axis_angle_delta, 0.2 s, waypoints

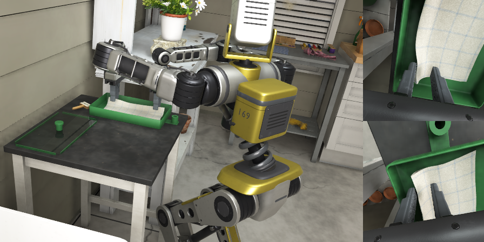R 412 61 44, 0 0 -100, -63 77 0, 26. L 557 181 44, 0 0 -100, -63 77 0, 26. Base. Camera -690 873 609, 69 -60 -41, -61 -78 12

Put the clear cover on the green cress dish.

right position: -0.2 -0.5 2.6; rotation: 0.02 -0.09 -1.00 0.3
left position: -0.4 0.8 2.0; rotation: 0.21 0.95 -0.21 0.1
base: 0.0 0.0 0.0
